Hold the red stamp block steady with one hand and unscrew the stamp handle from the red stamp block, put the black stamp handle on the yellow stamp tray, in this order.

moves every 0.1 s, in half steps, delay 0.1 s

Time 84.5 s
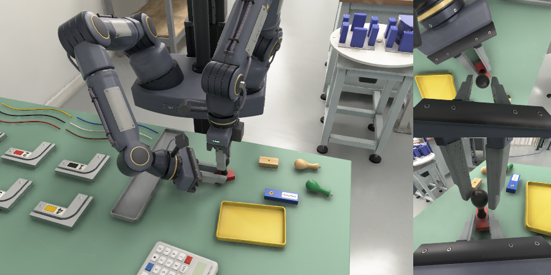C541 R503658397585548520523500403024e425579437 L504647397500600500539500592036e535541452

L499500501500610500500
L500498500500612500500
L501498501500610500500
L500500503500612500500
L500500503500612500500
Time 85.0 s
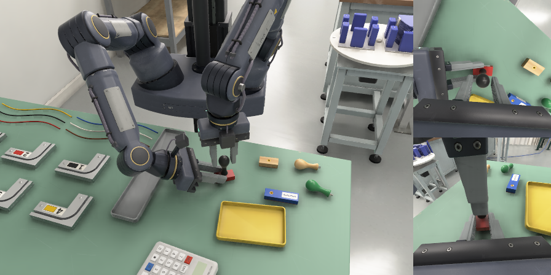C541 R503658397585548520523500403024e425579437 L504647397500600500599500511036e542543449

L500500503500610500500e528516483
L499500501500610500500
L499500501499610499500
L500500503499610499500
L500500503500614500500
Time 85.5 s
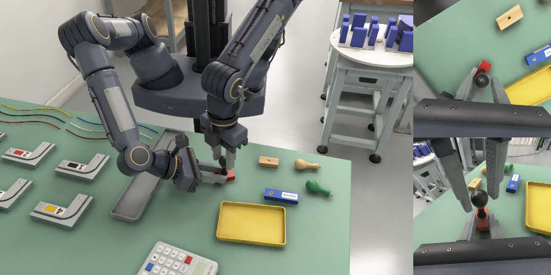C541 R503658397585548520523500403024e425579437 L504647397500600500558500419036e549547445

L501500501500612500500
L501498501500610500500
L499498501500610500500
L499498501499612501500
L500498503500612500500
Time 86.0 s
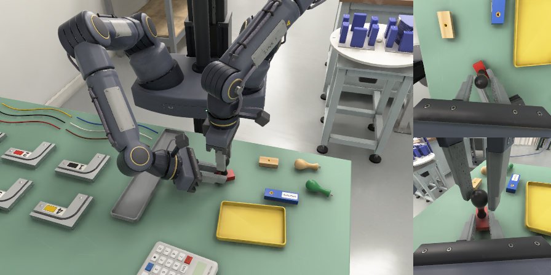C541 R503658397585548520523500403024e425579437 L504647397500600500457501410036e555551442

L500500503500612500500e524526484
L499500501500610500500
L499498501499610501500
L499498501499610501500
L501498501499610499500
